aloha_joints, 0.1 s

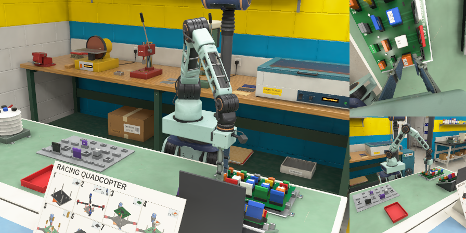R joints -31 30 18 109 -13 43 -35, 360 327 63, 0 0 -100, 100 1 0, 32. Torso joints 371. Base. Camera 1628 828 744, -83 -47 -32, -50 87 2
[-0.532, 0.524, 0.310, 1.902, -0.230, 0.750, -0.611, 0.23, 0.371, 0.000, 0.000, 0.000]

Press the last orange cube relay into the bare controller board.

[-0.533, 0.526, 0.310, 1.899, -0.230, 0.754, -0.611, 0.30, 0.371, 0.000, 0.000, 0.000]
